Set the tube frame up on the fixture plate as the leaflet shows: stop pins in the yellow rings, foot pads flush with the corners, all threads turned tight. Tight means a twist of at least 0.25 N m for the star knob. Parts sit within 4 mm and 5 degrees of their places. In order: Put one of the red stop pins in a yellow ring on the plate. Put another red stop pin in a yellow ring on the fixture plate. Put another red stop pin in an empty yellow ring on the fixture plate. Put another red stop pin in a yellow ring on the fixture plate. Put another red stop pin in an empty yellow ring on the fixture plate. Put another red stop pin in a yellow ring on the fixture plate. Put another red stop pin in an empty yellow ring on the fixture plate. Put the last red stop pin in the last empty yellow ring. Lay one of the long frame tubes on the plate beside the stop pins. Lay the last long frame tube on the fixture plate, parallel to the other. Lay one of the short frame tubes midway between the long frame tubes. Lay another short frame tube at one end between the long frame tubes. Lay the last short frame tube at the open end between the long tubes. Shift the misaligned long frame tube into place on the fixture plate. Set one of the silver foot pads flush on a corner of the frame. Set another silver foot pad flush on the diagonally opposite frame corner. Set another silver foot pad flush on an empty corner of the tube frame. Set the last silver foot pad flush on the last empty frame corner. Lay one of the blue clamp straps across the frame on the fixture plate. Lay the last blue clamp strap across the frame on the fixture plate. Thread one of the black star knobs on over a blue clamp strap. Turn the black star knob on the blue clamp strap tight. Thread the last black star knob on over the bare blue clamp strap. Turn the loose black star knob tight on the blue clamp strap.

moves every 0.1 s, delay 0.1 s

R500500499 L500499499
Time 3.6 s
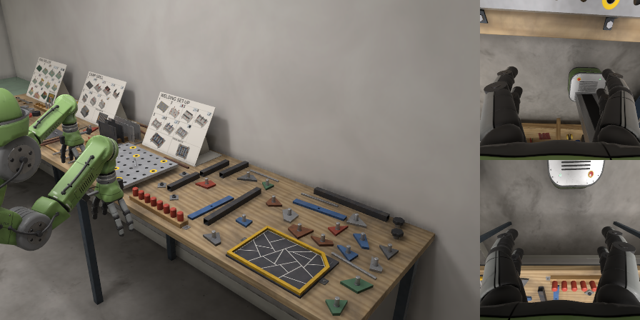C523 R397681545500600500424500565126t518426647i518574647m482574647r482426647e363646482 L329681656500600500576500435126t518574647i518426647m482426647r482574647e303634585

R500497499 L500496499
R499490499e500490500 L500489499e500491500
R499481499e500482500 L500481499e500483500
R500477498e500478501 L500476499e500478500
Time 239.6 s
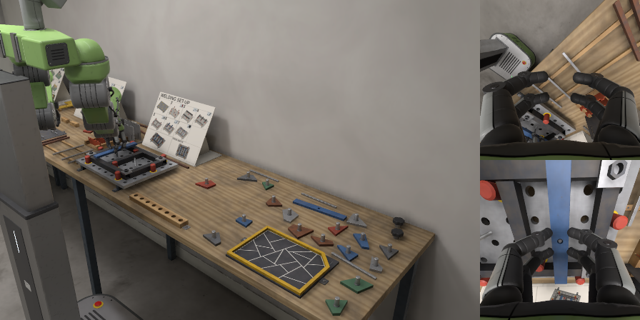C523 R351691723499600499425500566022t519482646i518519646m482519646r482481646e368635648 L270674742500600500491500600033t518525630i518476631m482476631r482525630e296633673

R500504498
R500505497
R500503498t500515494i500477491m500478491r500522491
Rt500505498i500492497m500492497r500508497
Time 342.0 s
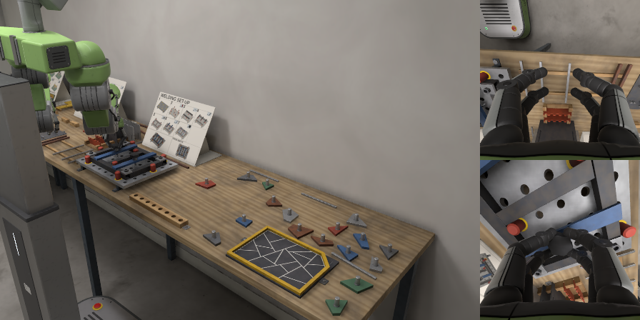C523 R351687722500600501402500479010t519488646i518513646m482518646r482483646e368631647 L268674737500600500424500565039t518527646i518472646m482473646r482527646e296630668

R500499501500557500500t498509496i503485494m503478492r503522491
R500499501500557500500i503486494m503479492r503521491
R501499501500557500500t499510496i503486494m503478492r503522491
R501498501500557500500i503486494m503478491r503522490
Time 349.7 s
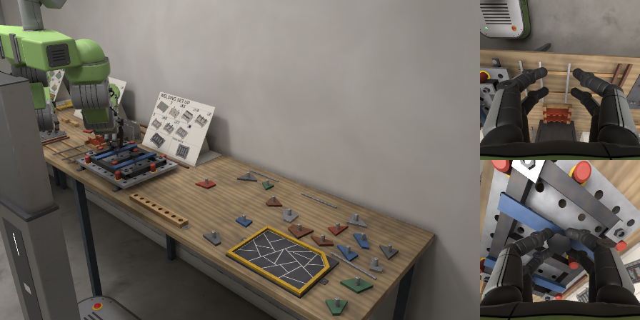C523 R351687723500600501530499595029t519477646i518521646m482522646r482478646e368633647 L268674738500600499424500565039t518527646i518472646m482473646r482527646e296629668

Rt500498501i500503501m500503501r500497501
Rt500501500m500499500
Ri500499500m500499500r500501500
R501499498500483500500
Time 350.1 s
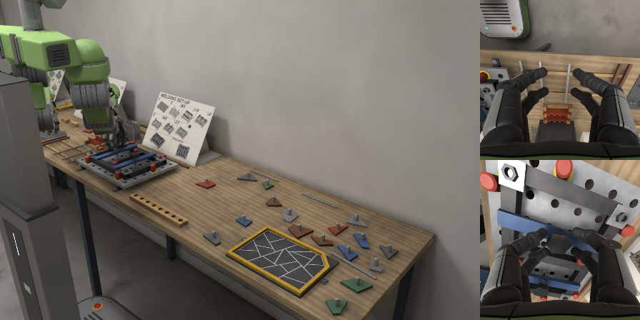C523 R351687723500600500538500593037t518474647i518526647m482526647r482473647e368632648 L268674738500600499424500565039t518527646i518472646m482473646r482527646e296629668

R501499498500460500500
R500499498500447500500r500501500
R500499498500444500500
R500499498500444500500
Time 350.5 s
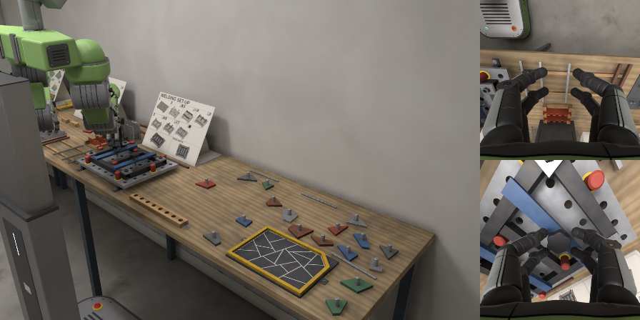C523 R351687723500600500469500595036t518474647i518526647m482526647r482474647e368632648 L268674738500600499424500565039t518527646i518472646m482473646r482527646e296629668

R500499498500444500500
R500499498500443500500
R501499498501443500500
R501499498500443500500
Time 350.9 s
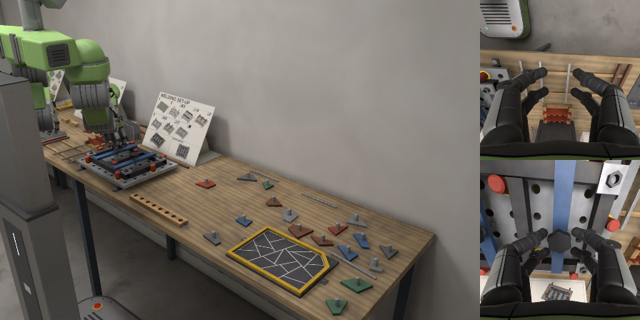C523 R351687723500600500409499541036t518474647i518526647m482526647r482474647e368631647 L268674738500600499424500565039t518527646i518472646m482473646r482527646e296629668

R500499498500443499500
R500498499501444500500
R500500498500443500500
R500499499500443500500
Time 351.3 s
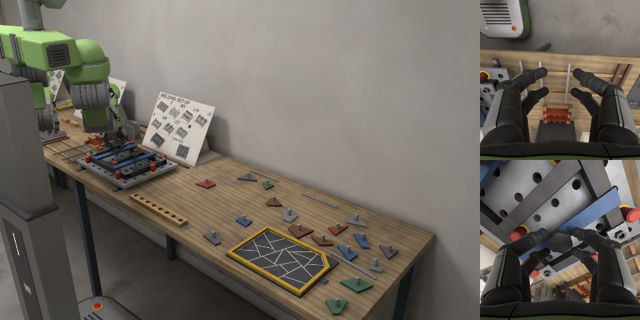C523 R351687723500600500409500458036t518474647i518526647m482526647r482474647e368630647 L268674738500600499424500565039t518527646i518472646m482473646r482527646e296629668

R500499498500444500500
R501499498500444499500
R500498499501443500500
R500499498501443500500
